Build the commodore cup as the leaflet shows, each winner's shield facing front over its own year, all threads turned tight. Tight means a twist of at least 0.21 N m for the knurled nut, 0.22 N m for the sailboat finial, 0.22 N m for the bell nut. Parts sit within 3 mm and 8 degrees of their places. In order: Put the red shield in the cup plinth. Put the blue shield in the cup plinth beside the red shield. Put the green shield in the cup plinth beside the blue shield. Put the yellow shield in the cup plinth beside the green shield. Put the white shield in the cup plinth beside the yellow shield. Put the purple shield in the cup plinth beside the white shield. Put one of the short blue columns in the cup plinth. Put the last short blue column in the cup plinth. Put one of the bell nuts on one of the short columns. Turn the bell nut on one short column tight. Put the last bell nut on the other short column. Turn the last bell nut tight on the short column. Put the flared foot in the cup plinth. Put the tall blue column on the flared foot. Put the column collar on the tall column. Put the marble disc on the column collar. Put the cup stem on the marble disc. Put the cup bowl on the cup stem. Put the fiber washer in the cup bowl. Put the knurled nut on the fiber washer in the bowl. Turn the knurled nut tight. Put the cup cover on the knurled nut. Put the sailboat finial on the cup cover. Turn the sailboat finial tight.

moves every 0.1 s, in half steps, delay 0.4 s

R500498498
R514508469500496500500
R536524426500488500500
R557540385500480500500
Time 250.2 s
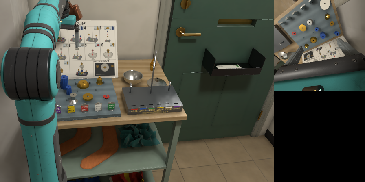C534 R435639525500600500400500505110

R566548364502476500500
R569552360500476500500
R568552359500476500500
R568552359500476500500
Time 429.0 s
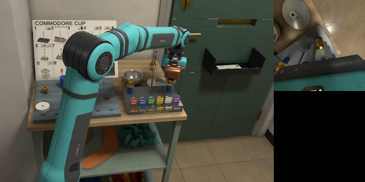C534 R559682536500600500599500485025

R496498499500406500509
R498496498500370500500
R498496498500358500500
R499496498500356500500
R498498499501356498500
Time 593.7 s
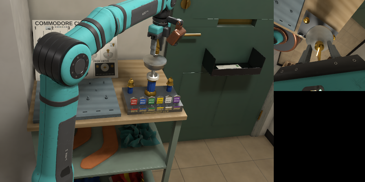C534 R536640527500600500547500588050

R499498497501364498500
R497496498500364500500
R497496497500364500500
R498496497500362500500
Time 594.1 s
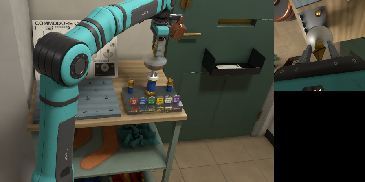C534 R536640527500600500460500592050

R499498498500362500493
R498498499500362500500
R498498498500370500500
R498496498500406500493
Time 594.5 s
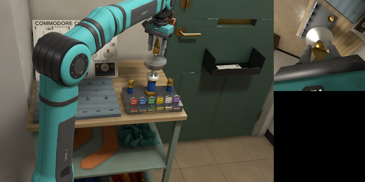C534 R536640527500600500407500537050

R499496497
R498496499500482500493
hold
R497498498500500500493
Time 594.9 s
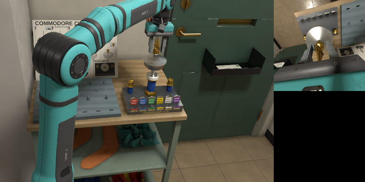C534 R536640527500600500408500461036

hold
hold
R497498498500508500500
R497498498500544500493
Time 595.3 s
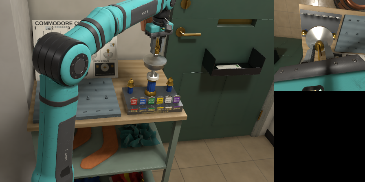C534 R536640527500600500414500449028

R499498497500586500504
R499498497500620500500
R499498497500632500500
R498498498500636500500
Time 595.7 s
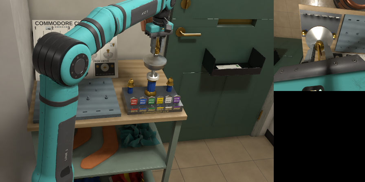C534 R536640527500600500411500454027

R498498498500638500500
R498498499500638500500
R499498498500638500500
R499498498500638500500
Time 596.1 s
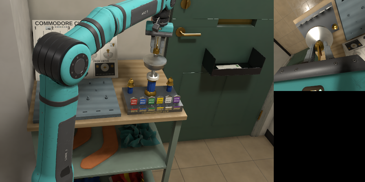C534 R536640527500600500403500523027

R499498499500638500500
R499498497500638500500
R499498497500636500500
R498498498500636500500
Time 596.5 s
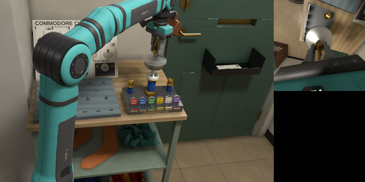C534 R536640528500600500448500586027

R498498498500638500500
R499498496500638500500
R498498496500630500500
R498498497500594500500
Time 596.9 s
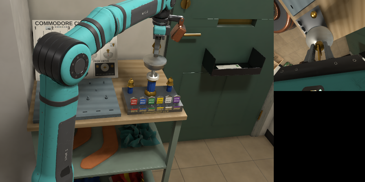C534 R536640528500600500524500597027

R498498496500544500523
R498498496500474500500
R499498497501418498500
R498498499501380498500
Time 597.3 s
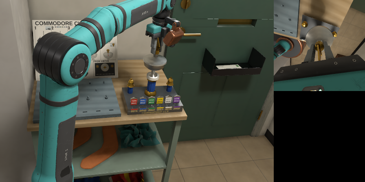C534 R536640528500600500583500556027

R498496499501366498500
R496496498500362500500
R497496499500362500500
R498498499500362500500
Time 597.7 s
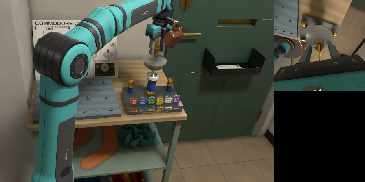C534 R536640527500600500563500578050

R498498498500362500500
R498498498500362500500
R497496497501362498500
R498496499501362498500
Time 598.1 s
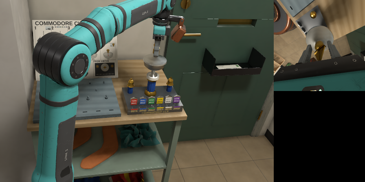C534 R536640528500600500488500599050

R497496497501362498500
R499498498500362500500
R498498496500362500493
R498498499500362500500
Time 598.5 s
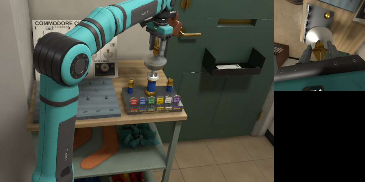C534 R536640527500600500421500561050

R498496498500370500493
R498496498500406500493
R499496497500448500493
hold
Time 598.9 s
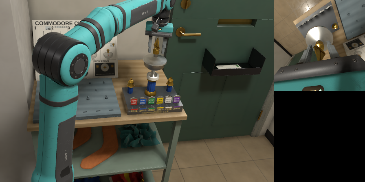C534 R536640527501600500401501487043

hold
hold
hold
hold
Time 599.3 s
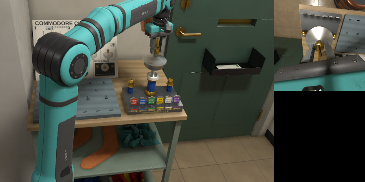C534 R536640527501600500415501448033

hold
R497498498500500500493
hold
R497498498500500500493
hold
R497498498500524500493
R498498499500566500504
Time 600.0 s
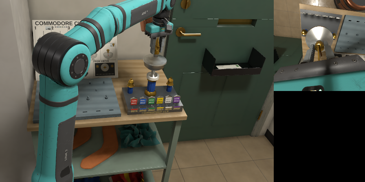C534 R536640527500600500415501448028

R498498499500606500500
R498498499500628500500
R498498499500636500500
R498498498502638500500
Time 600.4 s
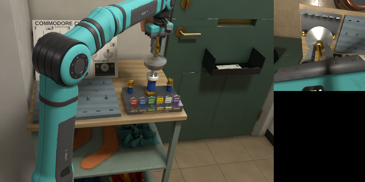C534 R536640527500600500412501453027

R498498498502638500500
R497498499503638501500
R499498498501638502500
R499498498500638500500
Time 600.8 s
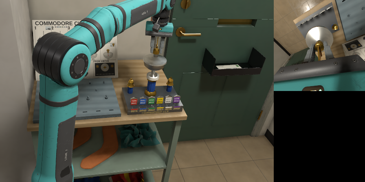C534 R536640527500600500402500522027

R498498499500638500500
R499498497500638500500
R499498498500638500500
R498498498500638500500
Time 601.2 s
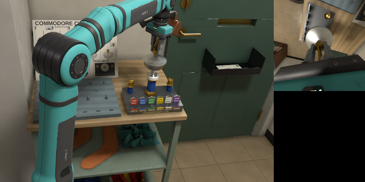C534 R535640527500600500447500585027

R500498498500638500500
R499498496500638500500
R498498497500616500500
R499498496500574500500
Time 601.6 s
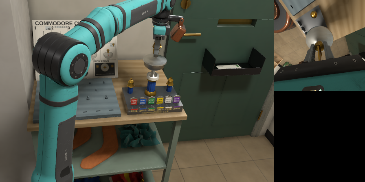C534 R535640528500600500523500597027

R498498496500510500523
R498498496500444500500
R499498497500396500500
R498498499500372500500
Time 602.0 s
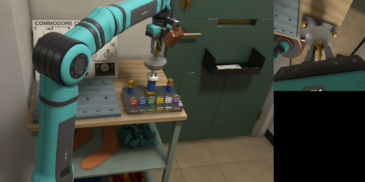C534 R535640528500600500583500556027

R499498499500364500500
R498496497500364500500
R497496497502364499500
R498496498502364500500
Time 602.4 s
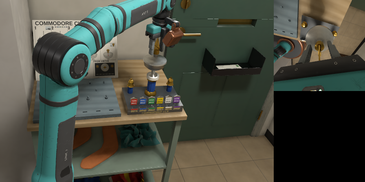C534 R536640527500600500563500578050

R498498498502362500500
R498498498500362498500
R499498497501362498500
R497496498501364498500
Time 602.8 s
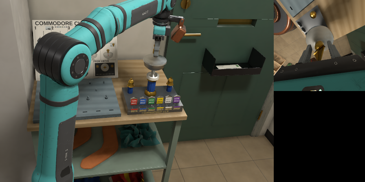C534 R536640527500600500490500599050

R497496497500364500500
R497496499500364500500
R497498499500364500493
R498498498500364500500
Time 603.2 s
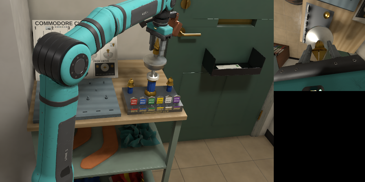C534 R536640527500600500422500563050

R498498498500386500493
R498496498500428500493
R499496497500468500493
R499496497500492500493
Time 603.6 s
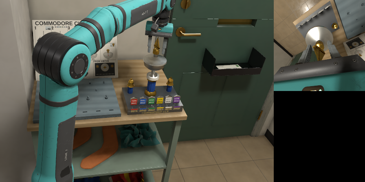C534 R536640528500600500400500499047

R498498499500500500493
R498498499500500500493
hold
hold
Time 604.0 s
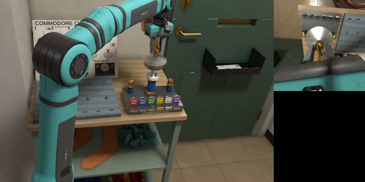C534 R536640527500600500413500450029

R497498498500524500493
R497498498500566500504
R496498498500606500500
R498498499500628500500
R499498498500634500500
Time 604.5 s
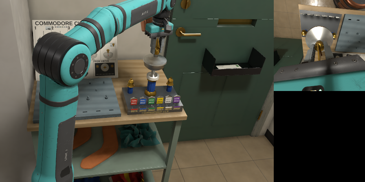C534 R536640527500600500412500452027

R498498498500636500500
R498498498500636500500
R497498499500636500500
R499498498500636500500
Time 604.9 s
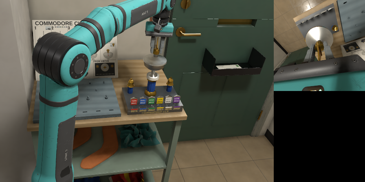C534 R536640527500600500401500515027

R499498499500636500500
R498498499500638500500
R499498497500638500500
R499498498500638500500
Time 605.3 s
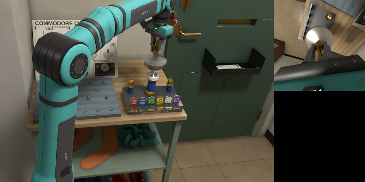C534 R535640527500600500440500580027

R498498498500636500500
R500498498500636500500
R499498496500636500500
R498498497500614500500
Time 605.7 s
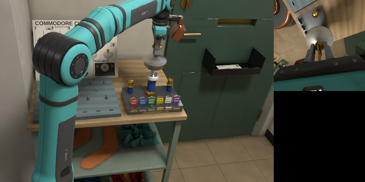C534 R535640528500600500515500599027

R499498496500572500500
hold
hold
hold
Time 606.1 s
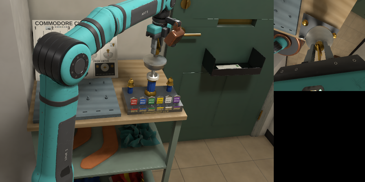C534 R535640528500600500579500561027

hold
R499498497500456500523
R499498497500412500500
R499498497501376498500
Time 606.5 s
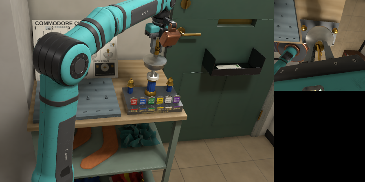C534 R535640528500600500587500549027

R497498497501364498500
R496496498502362499500
R496496497500362500500
R498496499500362500500
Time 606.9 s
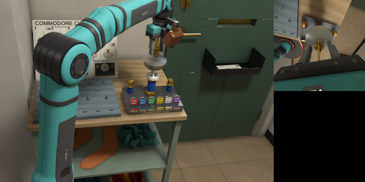C534 R536640527500600500570500571050

R498498498500362500500
R498498498500362500500
R499498497500362500500
R499496497501362498500
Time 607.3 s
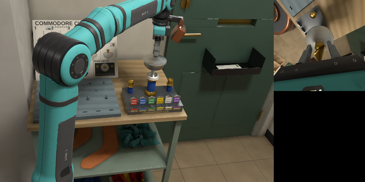C534 R536640527500600500489500599050

R498496499501362498500
R498496497500362500500
R496498497500362500500
R498498499500364500500
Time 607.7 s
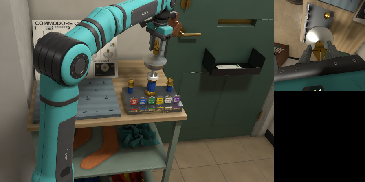C534 R536641527500600500421500562050

R498498498500364500493
R498496498500362500500
R499498497500370500493
R498496499500406500500
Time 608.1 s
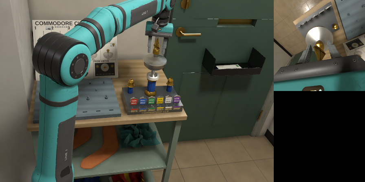C534 R536641527500600500401500487050

R498498499500448500497
hold
hold
hold
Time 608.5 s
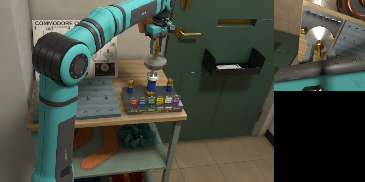C534 R536640527500600500435501424036

hold
R498496497500502500493
hold
R498496497500500500493
R498496497500500500500
